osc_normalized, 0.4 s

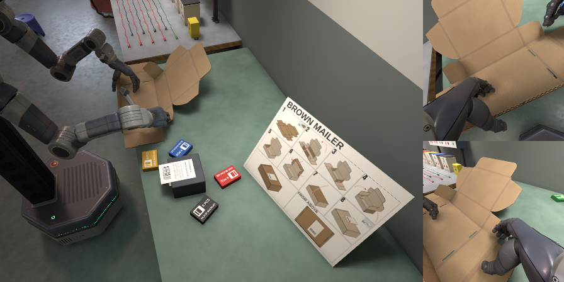R 538 -249 59, -22 48 -85, 95 30 -7, 69, tips 15 7 124, 21 93 126, 4 89 125, -12 90 122, -28 90 109. L 462 20 33, -27 -17 -95, -96 4 27, 76, tips 16 -4 126, 21 -92 127, 5 -99 124, -13 -94 122, -28 -95 107. Base. Camera 517 -1041 838, 21 61 -77, 94 -33 0

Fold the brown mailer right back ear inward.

[0.114, -0.164, -0.005, 0.147, 0.142, -0.360, -0.31, 0.000, 0.006, 0.001, 0.000, -0.040, 0.000, 0.000, -0.023, 0.000, 0.000, -0.006, 0.000, 0.003, -0.010, -0.001, 0.000, 0.000, 0.000, 0.000, 0.000, 0.000, -0.20, -0.004, 0.026, -0.006, -0.001, -0.001, -0.010, -0.002, 0.009, -0.007, 0.001, 0.033, 0.000, 0.000, 0.025, 0.005, 0.000, 0.000, 0.000]
